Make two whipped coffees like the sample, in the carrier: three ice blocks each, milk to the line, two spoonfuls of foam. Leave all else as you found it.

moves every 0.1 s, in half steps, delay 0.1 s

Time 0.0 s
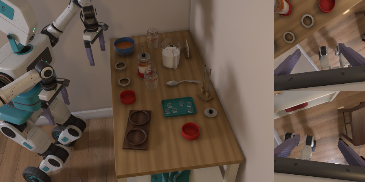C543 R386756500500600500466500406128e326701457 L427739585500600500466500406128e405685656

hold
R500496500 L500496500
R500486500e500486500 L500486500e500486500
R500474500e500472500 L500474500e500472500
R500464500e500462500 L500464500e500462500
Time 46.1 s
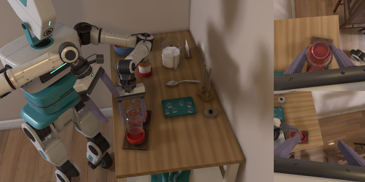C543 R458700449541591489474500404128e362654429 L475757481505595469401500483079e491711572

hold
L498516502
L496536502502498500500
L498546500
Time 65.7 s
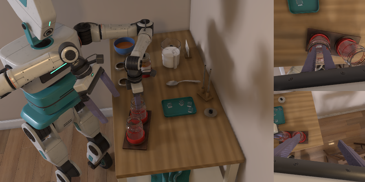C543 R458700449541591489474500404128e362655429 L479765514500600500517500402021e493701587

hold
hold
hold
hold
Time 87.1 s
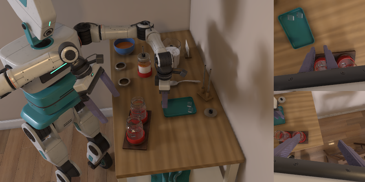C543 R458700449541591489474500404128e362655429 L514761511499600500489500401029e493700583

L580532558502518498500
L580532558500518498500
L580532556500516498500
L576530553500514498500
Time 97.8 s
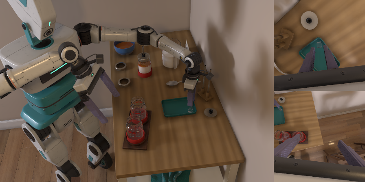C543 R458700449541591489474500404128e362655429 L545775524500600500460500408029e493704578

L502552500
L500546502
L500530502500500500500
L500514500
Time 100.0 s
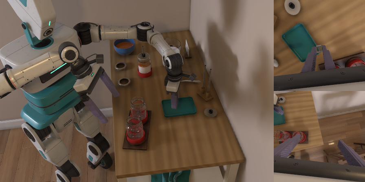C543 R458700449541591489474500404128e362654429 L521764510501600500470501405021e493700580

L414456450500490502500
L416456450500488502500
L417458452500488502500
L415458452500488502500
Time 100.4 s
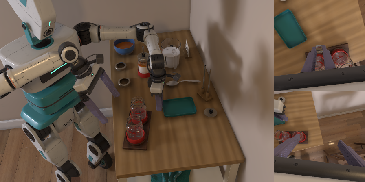C543 R458700449541591489474500404128e362655429 L502754499501600501478501402021e493697574

L414460450498488502500
L416462450498488500500
L427470457500490500500
L438480466500492502500
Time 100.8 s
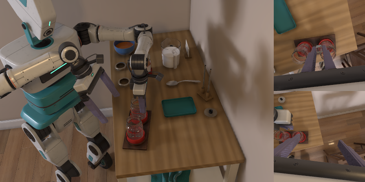C543 R458700449541591489474500404128e362654429 L484745488501600500487500401021e491693563

L453498475500494502500
L468518481500496500500
L483544490
L496562496
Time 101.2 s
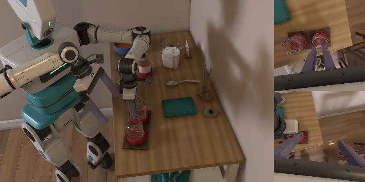C543 R458700449541591489474500404128e362654429 L475746483500600501491501400021e489693555

L502568500
L500564500
L500554500
L500542500
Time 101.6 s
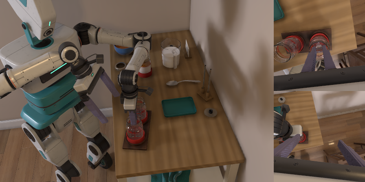C543 R458700449541591489474500404128e362654429 L474761483500600501491501400021e489699556

L500522500
L500506500
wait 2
L500500500500500500510
L500500500500500500506
hold
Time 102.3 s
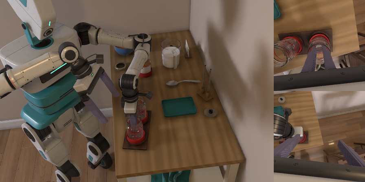C543 R458700449541591489474500404128e362655429 L474765483500600500491500400021e489702556

hold
hold
hold
hold
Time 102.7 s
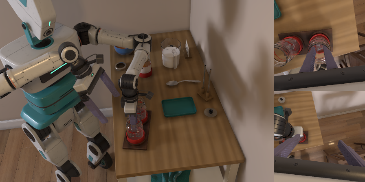C543 R458700449541591489474500404128e362655429 L474765483500600500491500400027e489702556

hold
L500500500500500500488
hold
hold
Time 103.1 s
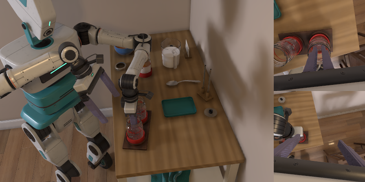C543 R458700449541591489474500404128e362655429 L474765483500600500491500400015e489702556

L500496500
L500490500
L500476500
L500458500
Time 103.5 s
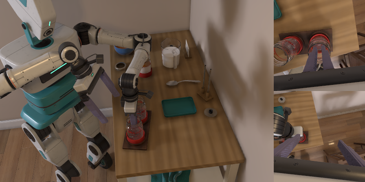C543 R458700449541591489474500404128e362655429 L474763483500600500491500400015e489702556

L500444500
L500440500
L498456500
L500480500
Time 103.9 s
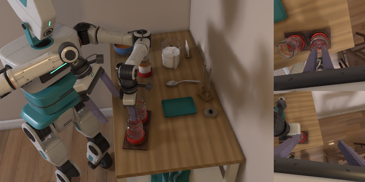C543 R458700449541591489474500404128e362655429 L474751483500600500491500400015e489696556

hold
hold
L500502502500498500531
L507502511500494500500
L515500529500488498500
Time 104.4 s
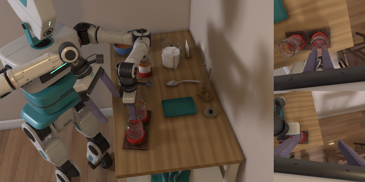C543 R458700449541591489474500404128e362655429 L474750483500600500492500400015e489695556

L525498550500478496500e513490549
L535498567499470494500
L540498576501466494500
L540498580501466494500
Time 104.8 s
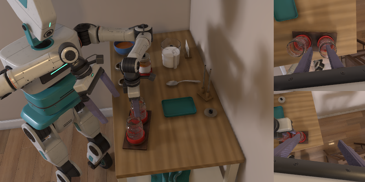C543 R458701449541591489474500404128e362656429 L480750493503600500508500400046e492694566

L542498580501466494500
L542498578503464494500
L540498578504464496500
L538498580504466496500
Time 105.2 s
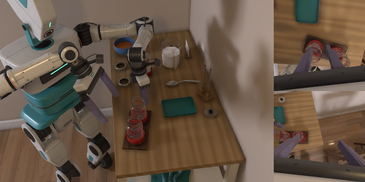C543 R458700449541590489474500404128e362655429 L489750511508600502534500406046e493694583

L540498580505466493500
L540498578505466493500
L538498579506466495500
L538498580506466495500
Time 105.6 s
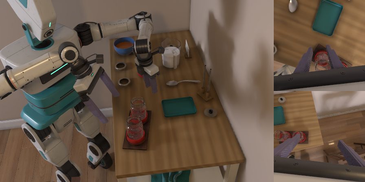C543 R458700449541591489474500404128e362655429 L498749529511599507558500418046e491695598

L540498580506466495500e482494558
L540498580506464495500
L538500580506464495500
L536500581506466495500
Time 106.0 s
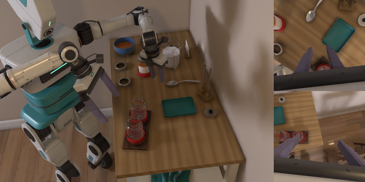C543 R458700449541590489474500404128e362654429 L507749546511598514578500437046e487694610

L538498579506466497500
L538498580508466497500
L538498580508466497500
L536498579508466497500
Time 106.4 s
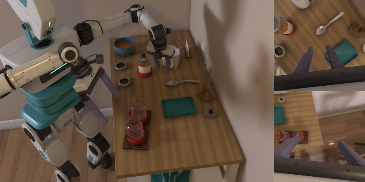C543 R458700449541591489474500404128e362655429 L515749565509597521592500460046e483695620

L536498581508466497500
L536498581508464497500
L536498579508464497500
L536498579508466499500
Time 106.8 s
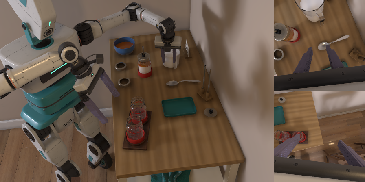C543 R458700449541591489474500404128e362655429 L523748582504596528599500486046e479696625

L536496579506468499500
L532496575506468499500
L524498558506476499500
L518500534504484500500
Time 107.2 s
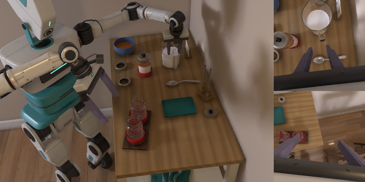C543 R458700449541590489474500404128e362655429 L531748600495595532599501512046e478696627

L510500515
hold
hold
L501512506
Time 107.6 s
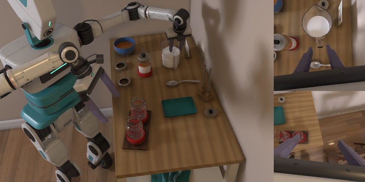C543 R458700449541591489474500404128e362655429 L533748605493594533598501519046e478696626

L499528512
L498546518502502498500
L498560522
L498564524
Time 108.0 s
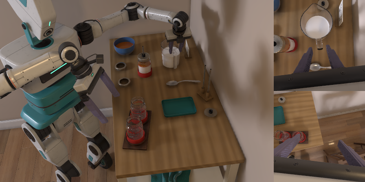C543 R458700449541591489474500404128e362655429 L533753607494594534598500519046e477697629

L496562522
L496556521
L498550518
L497536512
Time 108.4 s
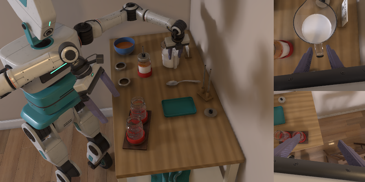C543 R458700449541591489474500404128e362655429 L532767612494594534598499518046e474699631

L497522508
L500510504
hold
hold
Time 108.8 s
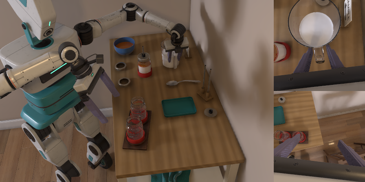C543 R458700449541591489474500404128e362655429 L532773614494594534598499518046e474699632

hold
L500500498500500500460
L500500500500500500460
L500500500500500500460
L500500500500500500467
